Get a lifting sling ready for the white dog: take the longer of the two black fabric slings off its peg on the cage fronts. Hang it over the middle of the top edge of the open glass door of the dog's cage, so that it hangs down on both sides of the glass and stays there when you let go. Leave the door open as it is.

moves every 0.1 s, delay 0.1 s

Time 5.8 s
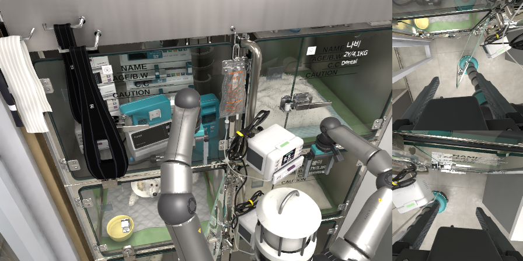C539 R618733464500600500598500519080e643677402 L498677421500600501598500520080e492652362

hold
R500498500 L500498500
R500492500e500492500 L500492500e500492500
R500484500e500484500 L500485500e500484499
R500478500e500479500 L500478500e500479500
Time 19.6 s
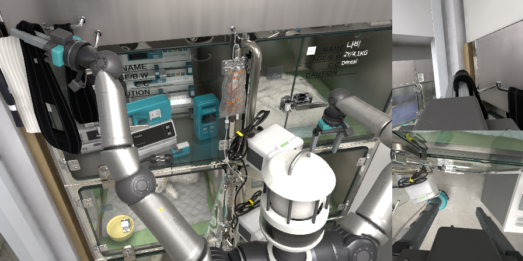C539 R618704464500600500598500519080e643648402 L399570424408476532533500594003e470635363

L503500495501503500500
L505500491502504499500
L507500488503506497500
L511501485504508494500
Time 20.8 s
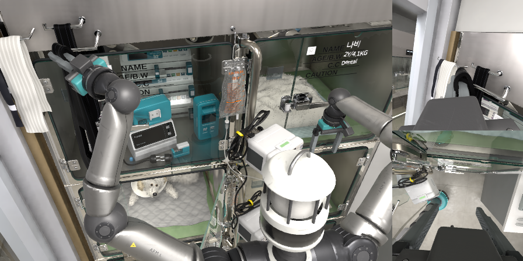C539 R618704464500600500598500519080e643648402 L425583417425490565564465569003e454647348

L537527510506513487500
L539529511505513486500
L540530512504513486500
L542531512503514486500
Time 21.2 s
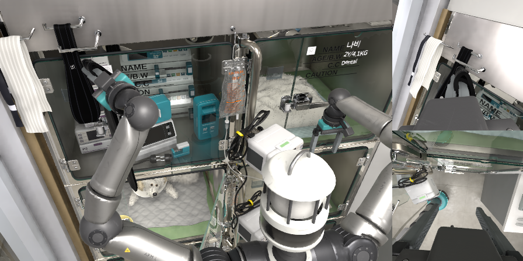C539 R618704464500600500598500519080e643648402 L441595422437498578567447552003e451652347

L544531512503514486500
L546531511502513486500
L547531510501513487500
L548531509500513487500
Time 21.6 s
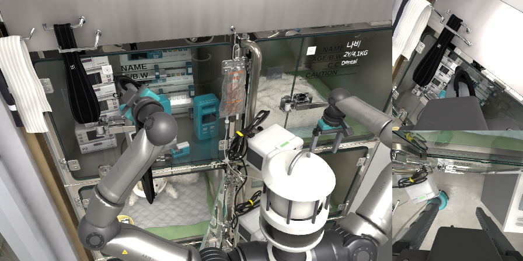C539 R618704464500600500598500519080e643648402 L463611427456506590563431536003e449655348

L549531508500514487500e499503500
L549530506499514487500
L548529504498515487500
L549528503497515487500
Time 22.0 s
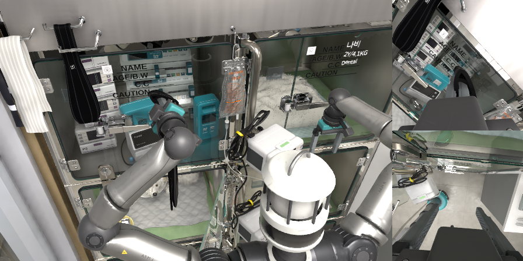C539 R618704464500600500598500519080e643648402 L484623430478514596555420524003e449656349

L548529503496515487500
L548530502494514487500
L548530500494514488500
L548532499493514489500e502499506
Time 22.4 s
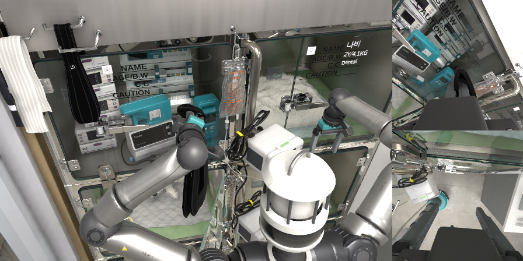C539 R618704464500600500598500519080e643648402 L502635431499523597545413521003e449657353

L547535499492513489500
L543538499490512490500
L539542499489511492500
L531546499488511493500
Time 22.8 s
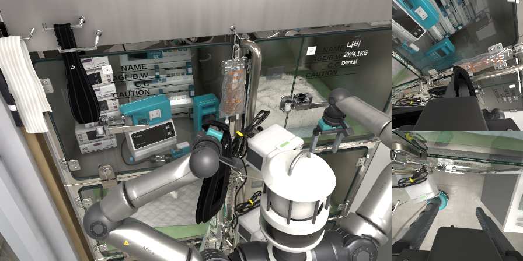C539 R618704464500600500598500519080e643648402 L521651430520534592537411526003e450658357

L522550500487510494500
L509553501486509496500e492519501
L499555502486508498500e490522495
L489554503486507499500
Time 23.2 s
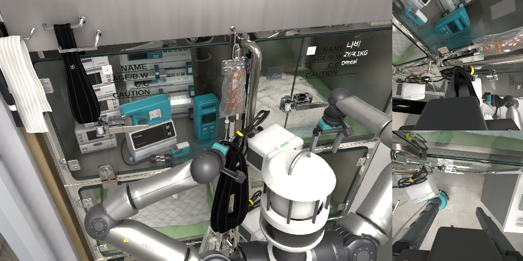C539 R618704464500600500598500519080e643648402 L526677431535551578536415540003e446665358

L481552504487506500500
L475549506489505500500
L471546508492503500500
L469544509493502499500
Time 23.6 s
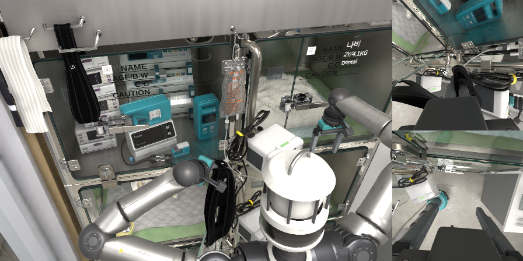C539 R618704464500600500598500519080e643648402 L515697434540562568538421549003e442678351

L467543510494501499500
L466542510494500499500
L466542510495499499500
L467542510495499499500
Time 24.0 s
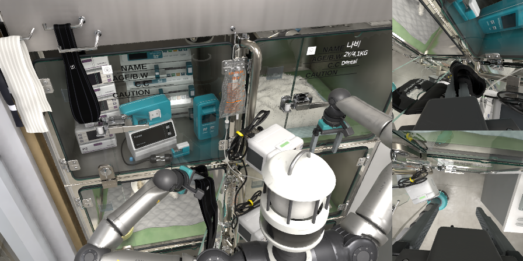C539 R618704464500600500598500519080e643648402 L502713438542565563536424555003e440686344

L468543509495498499500
L471545508495498498500
L476548506495498498500
L485550503495498499500
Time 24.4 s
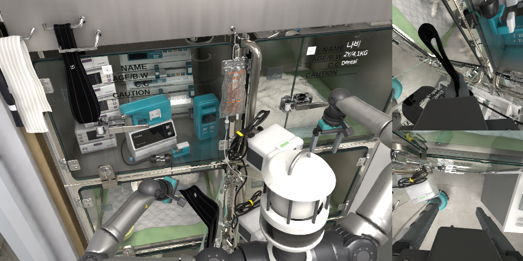C539 R618704464500600500598500519080e643648402 L488735441542569559532428561003e440689342

L495551500496498500500
L504550497496498500500e500506511
L510547495496499500500e501505513
L512538496497499500500
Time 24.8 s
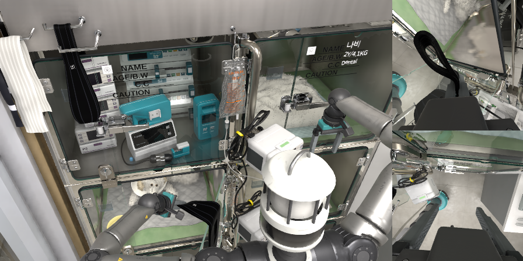C539 R618704464500600500598500519080e643648402 L491756440542572555531431566003e440692346

L511531495
L508520496498500500500
L505512497
L502505499
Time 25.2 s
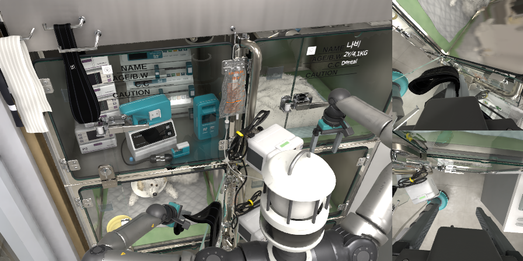C539 R618704464500600500598500519080e643648402 L494764439542573554530433567003e441695350

hold
L500500500
hold
L500500500500499500540
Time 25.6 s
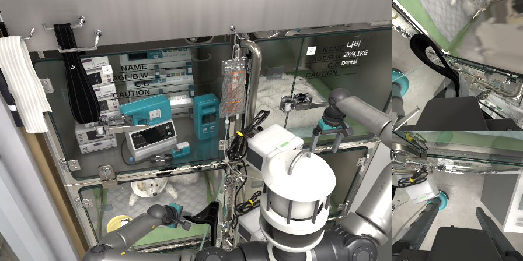C539 R618704464500600500598500519080e643648402 L494764439542573554531433567003e441695350

L500500500500499500540
L500500500500500500540
L499500500500500500536
hold
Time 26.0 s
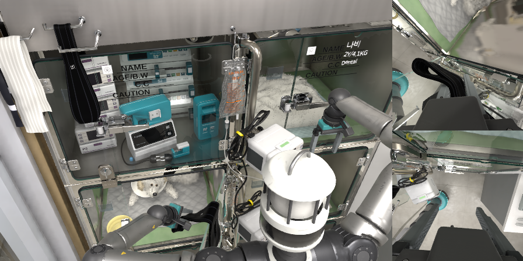C539 R618704464500600500598500519080e643648402 L494764439541573554530433568038e441695350

hold
hold
hold
L500500500500500500509
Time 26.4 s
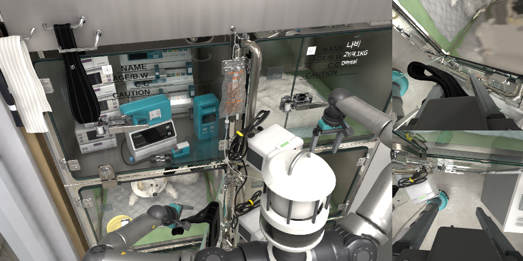C539 R618704464500600500598500519080e643648402 L494764439541573554530433568052e441695350

L498497500
L495493500500500500510
L488486499
L482480498500501500510
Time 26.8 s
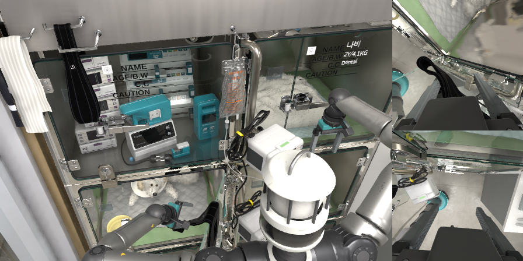C539 R618704464500600500598500519080e643648402 L491761438541573555530433568070e441694347

L476474497
L473469496500500500500
L473469496
L476472497
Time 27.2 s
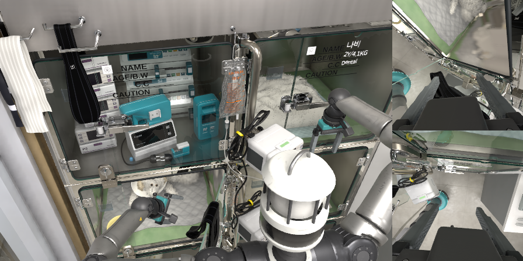C539 R618704464500600500598500519080e643648402 L480749437541573554530433568080e440691339

L482480498
L488487499
L494493500
hold
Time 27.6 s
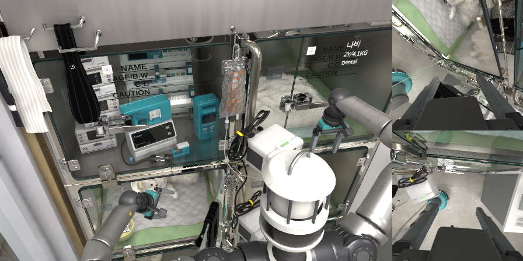C539 R618704464500600500598500519080e643648402 L475742436541573554530433568080e440690337

hold
hold
hold
hold
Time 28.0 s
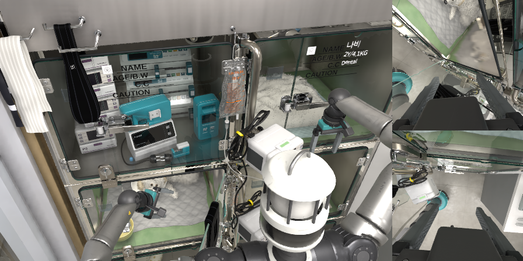C539 R618704464500600500598500519080e643648402 L474742436541573554530433568080e440690337

hold
hold
hold
hold
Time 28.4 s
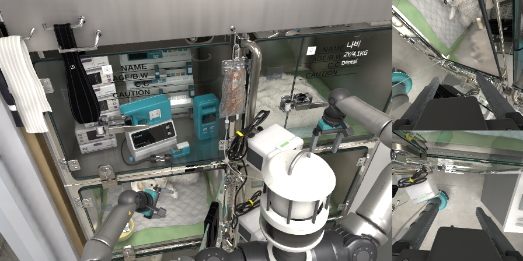C539 R618704464500600500598500519080e643648402 L475742436541573554530433568080e440690337

hold
hold
hold
hold
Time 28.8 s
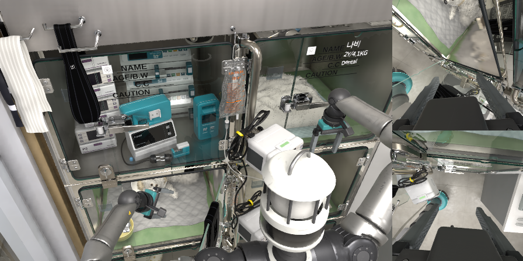C539 R618704464500600500598500519080e643648402 L475742436541573554530433568080e440690337

hold
hold
hold
hold
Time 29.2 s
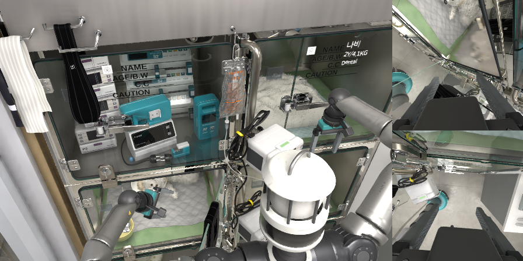C539 R618704464500600500598500519080e643648402 L475742436541573554530433568080e440690337

hold
hold
hold
hold
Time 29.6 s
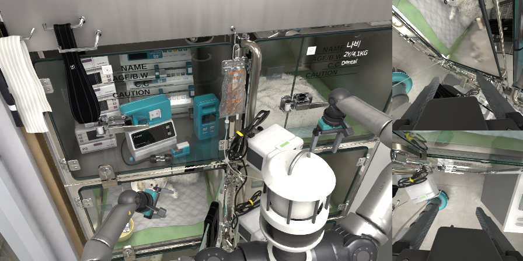C539 R618704464500600500598500519080e643648402 L475742436541573554530433568080e440690337

done
